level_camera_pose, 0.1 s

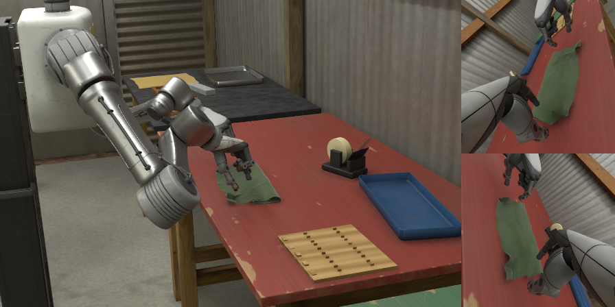R 2 614 1675, 32 94 -7, 58 -14 80, 30, tips 13 18 134, 17 83 136, 7 47 80, -11 43 71. L -47 614 1931, 28 94 19, -83 14 54, 30, tips 13 -18 134, 16 -83 135, 7 -47 80, -11 -43 71. Base. Camera 680, -1 31 95, 100 4 0
R501653669532594493558486580030t500500500i500500500m500500500r500500500 L488653733528594519417514554030t500500500i500500500m500500500r500500500 B500500500

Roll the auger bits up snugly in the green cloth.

R502653669526596491570488570031m500500499 L490653733521596517409513540030
